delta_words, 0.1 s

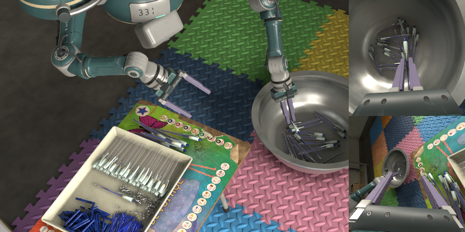R 8 1263 1144, 72 70 -1, -63 64 -43, 80. L 339 1585 1342, 25 93 -28, -93 15 -35, 9. Camera 1709, -3 76 65, 100 5 0

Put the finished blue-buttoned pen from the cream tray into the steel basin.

R right 0 L right 16 down 37 away 21 tipaway 2 cw 1 tipright 5 close 3
